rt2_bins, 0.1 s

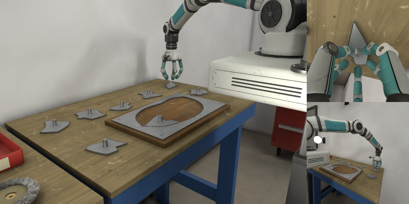R 707 -311 57, 0 0 -100, 84 -54 0, 40, tips 0 -28 147, 27 -9 147, 16 23 147, -16 22 147, -27 -9 147. Base. Camera -162 757 380, 65 -69 -32, -73 -68 -1

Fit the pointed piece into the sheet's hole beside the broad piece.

0 128 128 121 129 128 127 207 128 129 128 127 128 128 127 127 128 129 127 128 129 128 128 128 128 128
